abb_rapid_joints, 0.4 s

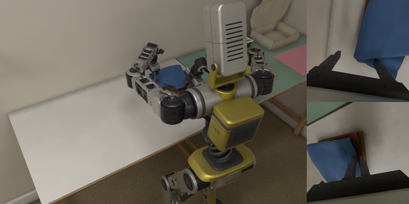R joints 76 40 -90 117 -125 79 -18, 440 -111 49, 37 5 -93, -92 -13 -37, 14. L joints 81 9 -86 53 77 -74 -37, 606 46 58, 20 -10 -97, -97 -15 -19, 99. Torso joints 392. Base. Camera -638 659 1100, 66 -34 -67, -43 -90 4
T_ROB_R: MoveAbsJ [75.6,40.0,-90.5,117.2,-125.0,79.1,-17.9], vmax, fine, tool0;
T_ROB_R: g_MoveTo 13.6;
T_ROB_L: MoveAbsJ [81.1,9.3,-86.1,53.1,77.4,-74.4,-37.4], vmax, fine, tool0;
T_ROB_L: g_MoveTo 99.4;
Set_torso [391.5];
Set_base [0.0,0.0,0.0];

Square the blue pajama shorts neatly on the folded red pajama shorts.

T_ROB_R: MoveAbsJ [77.2,37.4,-88.4,110.0,-111.4,82.8,-24.6], vmax, fine, tool0;
T_ROB_R: g_MoveTo 23.7;
T_ROB_L: MoveAbsJ [80.7,9.5,-86.4,53.5,76.9,-73.7,-37.0], vmax, fine, tool0;
T_ROB_L: g_MoveTo 99.8;
Set_base [0.1,0.0,0.0];
